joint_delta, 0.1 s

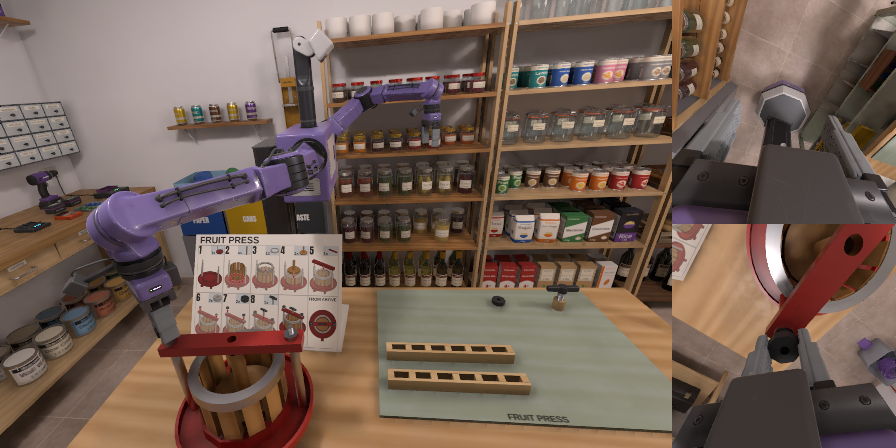R joints 134 78 -126 47 115 -111 -142, -98 -814 250, 0 0 -100, 76 -64 0, 33. L joints 131 39 59 86 -24 -110 87, 541 216 370, 1 0 -100, 22 -98 1, 94. Torso joints 836. Base. Camera 274 -1226 625, -11 91 -40, 99 9 -7

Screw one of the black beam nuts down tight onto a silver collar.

R495502515500489512495468 L500499500500500500501500 B500500500
